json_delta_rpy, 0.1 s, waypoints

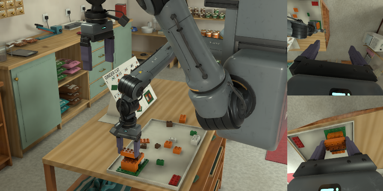R 469 36 100, 0 0 -100, 99 15 0, 62. L 440 230 533, 0 0 -100, 0 100 0, 94. Base. Camera -202 997 831, 49 -78 -38, -85 -53 0

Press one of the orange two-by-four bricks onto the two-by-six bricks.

{"right": {"position": {"x": 0.7, "y": -2.0, "z": -14.2}, "rotation": {"roll": -0.1, "pitch": 0.0, "yaw": -0.3}, "grip": 0.56}, "left": {"position": {"x": 0.2, "y": 0.0, "z": 0.0}}, "base": {"forward": -0.2, "left": 0.3, "turn_left": 0.0}}
